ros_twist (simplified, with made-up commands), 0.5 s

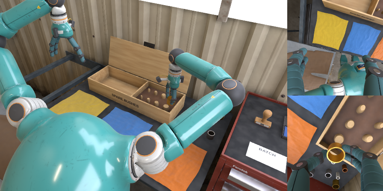R 526 -195 135, 0 1 -100, 90 43 0, 33, tips 0 -25 146, 12 23 146, -12 26 147. L 364 247 361, 0 0 -100, 0 -100 0, 126, tips 0 75 145, 12 -74 147, -12 -74 147. Base. Camera -280 -339 789, 74 27 -62, 36 -93 2

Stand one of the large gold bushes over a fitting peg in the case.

right_twist: {linear: {x: 0.004, y: 0.009, z: -0.004}, angular: {x: -0.01, y: 0.00, z: 0.02}}
right_gripper: {position: 0.018}
right_thumb: {thumb_x: 0.000, thumb_y: 0.000, thumb_z: 0.000}
right_index: {index_x: 0.000, index_y: 0.000, index_z: 0.000}
right_middle: {middle_x: 0.000, middle_y: 0.000, middle_z: 0.000}
left_twist: {linear: {x: 0.000, y: 0.000, z: 0.000}, angular: {x: 0.00, y: 0.00, z: 0.00}}
left_gripper: {position: 0.126}
left_thumb: {thumb_x: 0.000, thumb_y: 0.000, thumb_z: 0.000}
left_index: {index_x: 0.000, index_y: 0.000, index_z: 0.000}
left_middle: {middle_x: 0.000, middle_y: 0.000, middle_z: 0.000}
cmd_vel: {linear: {x: 0.000, y: 0.000}, angular: {z: 0.000}}
